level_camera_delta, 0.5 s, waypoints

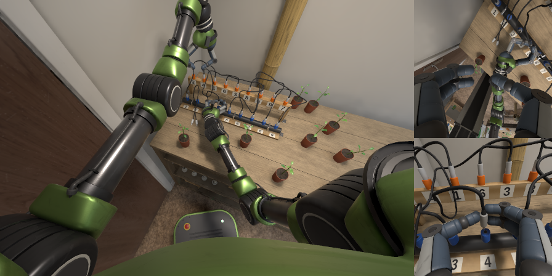R 68 645 622, 43 13 89, 90 -3 -43, 5, tips 0 -11 127, 12 10 129, -12 12 130. L -41 422 584, -28 93 -25, 92 34 20, 28, tips 0 23 129, 12 -22 131, -12 -22 130. Base. Camera 1610, 0 86 51, 100 0 0

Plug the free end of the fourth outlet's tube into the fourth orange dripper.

R501506498499501496495t500508495i500494497m500492496 L500500500t500500500i500500500m500500500 B500500500
